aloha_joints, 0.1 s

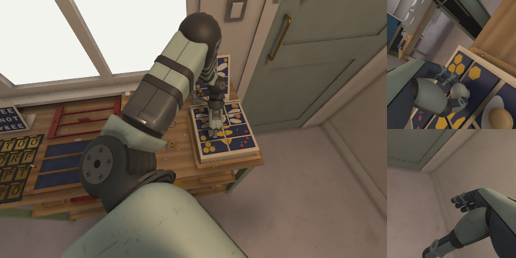R joints 153 -12 -61 124 -57 -9 -17, 430 -356 359, 0 0 -100, 100 0 0, 81, tips 13 -10 103, 18 89 104, 3 90 105, -11 90 102. L joints 115 14 -17 90 -44 -50 -125, 409 263 102, 2 -1 -100, 65 76 1, 22, tips 13 -23 104, 20 -57 105, 6 -57 105, -8 -36 47. Torso joints 797. Base. Head 47 58. Camera 102 51 716, 36 38 -85, 73 -69 0
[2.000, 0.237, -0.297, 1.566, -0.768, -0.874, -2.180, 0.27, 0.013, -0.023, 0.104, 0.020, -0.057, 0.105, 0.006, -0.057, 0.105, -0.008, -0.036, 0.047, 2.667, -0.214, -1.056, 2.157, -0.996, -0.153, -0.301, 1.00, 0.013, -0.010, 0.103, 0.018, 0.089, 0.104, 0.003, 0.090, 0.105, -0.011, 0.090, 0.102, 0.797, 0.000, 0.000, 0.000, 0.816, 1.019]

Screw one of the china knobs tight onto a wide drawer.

[1.937, 0.044, -0.382, 1.476, -0.832, -1.009, -2.443, 0.08, 0.014, -0.041, 0.098, 0.019, -0.049, 0.103, 0.005, -0.049, 0.102, -0.008, -0.036, 0.047, 2.667, -0.214, -1.056, 2.157, -0.996, -0.154, -0.301, 1.00, 0.013, -0.010, 0.103, 0.018, 0.089, 0.104, 0.003, 0.090, 0.105, -0.011, 0.090, 0.102, 0.797, 0.000, 0.000, 0.000, 0.814, 1.018]
